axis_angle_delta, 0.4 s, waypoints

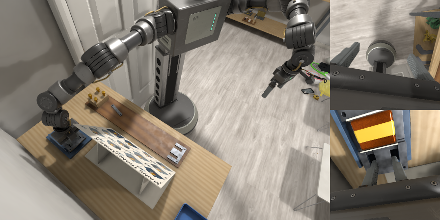R 253 -828 63, 0 0 -100, -36 93 0, 32. L 611 70 279, 0 0 -100, 0 -100 0, 110. Base. Camera 785 -710 901, -45 36 -82, 54 84 7

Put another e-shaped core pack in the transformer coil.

right position: -0.8 -0.4 0.1; rotation: 1.00 0.10 -0.01 0.1; gripper: 0.0
left position: 0.0 0.0 0.0
base: 0.0 0.0 0.0
